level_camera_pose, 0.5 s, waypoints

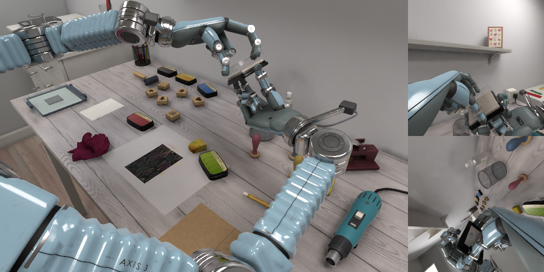R 95 259 567, -48 -77 42, -25 58 78, 96, tips 16 34 128, 26 147 127, 7 147 128, -10 65 57, -22 63 51. L 73 227 587, 51 73 -47, -83 27 -48, 66, tips 16 -48 128, 26 -130 127, 7 -130 127, -10 -65 57, -22 -62 51. Camera 1268, -2 60 80, 100 3 0
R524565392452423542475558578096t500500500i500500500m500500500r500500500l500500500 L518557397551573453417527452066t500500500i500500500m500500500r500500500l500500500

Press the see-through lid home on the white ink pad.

R524565392452423542474558578081t500504500i500494501m500496501l502500500 L520559396549573453416526452051t500495500i499506500m500504500r500500501l501500500
